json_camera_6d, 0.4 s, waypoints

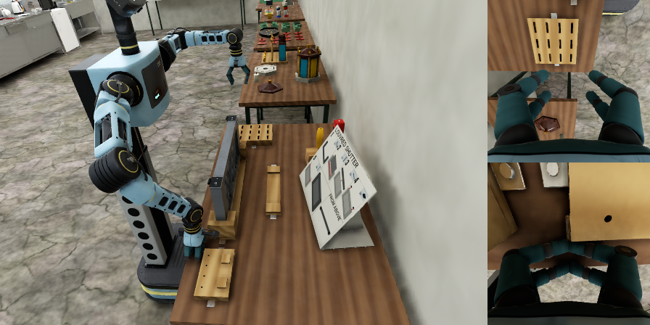R -173 334 1094, 1 81 59, -12 59 -80, 0, tips 19 -6 108, 19 6 107, -19 6 108, -19 -6 108. L -24 -428 1547, 9 80 59, -99 2 12, 57, tips 18 36 131, 19 -37 131, -19 -36 131, -19 36 131. Base. Camera 892, -8 -81 -59
{"right": {"position": [-0.173, 0.334, 1.094], "rotation": [0.992, 0.062, -0.109, -0.124, 0.588, -0.799], "gripper": 0.000, "thumb": [0.019, -0.006, 0.108], "index": [0.019, 0.006, 0.107], "middle": [-0.019, 0.006, 0.108], "ring": [-0.019, -0.006, 0.108]}, "left": {"position": [-0.024, -0.428, 1.547], "rotation": [-0.081, 0.597, -0.798, -0.993, 0.021, 0.117], "gripper": 0.057, "thumb": [0.018, 0.036, 0.131], "index": [0.019, -0.037, 0.131], "middle": [-0.019, -0.036, 0.131], "ring": [-0.019, 0.036, 0.131]}, "base": [0.000, 0.000, 0.000]}

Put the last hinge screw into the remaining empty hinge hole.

{"right": {"position": [-0.174, 0.323, 1.088], "rotation": [0.992, 0.064, -0.108, -0.124, 0.588, -0.799], "gripper": 0.000, "thumb": [0.019, -0.006, 0.107], "index": [0.019, 0.004, 0.107], "middle": [-0.019, 0.003, 0.106], "ring": [-0.019, -0.003, 0.106]}, "left": {"position": [-0.024, -0.428, 1.547], "rotation": [-0.081, 0.597, -0.798, -0.993, 0.021, 0.117], "gripper": 0.057, "thumb": [0.018, 0.037, 0.131], "index": [0.019, -0.037, 0.131], "middle": [-0.019, -0.037, 0.131], "ring": [-0.019, 0.037, 0.131]}, "base": [0.000, 0.000, 0.000]}
